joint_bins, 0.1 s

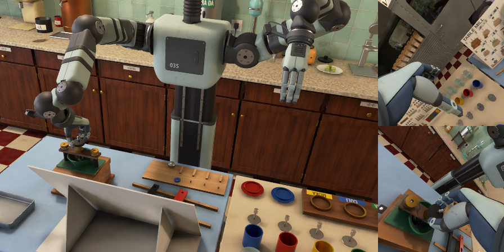R joints 112 7 19 62 71 -81 132, 466 -251 181, -1 0 -100, -98 22 1, 30, tips 14 18 104, 20 61 105, 5 61 105, -8 34 53. L joints 170 61 47 110 79 -17 -47, 438 343 445, 0 0 -100, -100 0 0, 81, tips 13 10 103, 18 -89 104, 3 -89 105, -11 -90 102. Torso joints 813. Base. Camera 1241 282 776, -84 -19 -51, -25 97 6

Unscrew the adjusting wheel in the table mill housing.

134 115 119 141 116 138 108 46 128 128 128 128 128 128 128 128 128 128 128 128 128 128 128 128 128 128 128 255 128 128 128 128 128 128 128 128 128 128 128 128 128 128 128 128
